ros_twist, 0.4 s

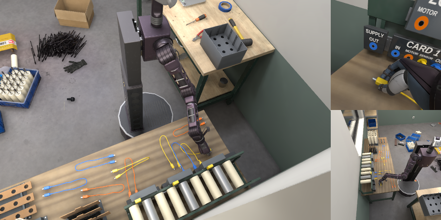R 271 -609 766, 43 3 -90, 6 -100 0, 13, tips 12 26 105, 20 51 106, 6 51 106, -8 34 55, -18 33 50. Base. Camera -249 -1012 2232, 19 45 -87, 96 -26 8

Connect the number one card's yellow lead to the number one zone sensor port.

twist: {linear: {x: 0.000, y: -0.001, z: 0.011}, angular: {x: 0.00, y: 0.00, z: 0.00}}
gripper: {position: 0.000}
thumb: {thumb_x: 0.007, thumb_y: 0.056, thumb_z: -0.020}
index: {index_x: -0.002, index_y: -0.016, index_z: -0.007}
middle: {middle_x: -0.002, middle_y: -0.026, middle_z: -0.009}
ring: {ring_x: 0.000, ring_y: 0.000, ring_z: -0.008}
little: {little_x: 0.002, little_y: 0.000, little_z: -0.004}
cmd_vel: {linear: {x: 0.000, y: 0.000}, angular: {z: 0.000}}
